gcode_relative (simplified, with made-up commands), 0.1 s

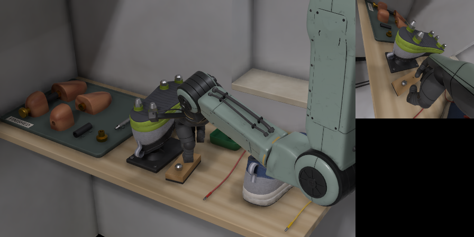R 480 -185 862, 0 0 -100, 59 -80 0, 15, tips 23 32 129, 23 80 130, 8 53 89, -14 48 80. Camera -183 850 1647, 48 -73 -49, -85 -53 -4

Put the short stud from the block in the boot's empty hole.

G91 G1 X2.0 Y2.3 Z-4.1 A0.0 B0.0 C0.0 S14.7
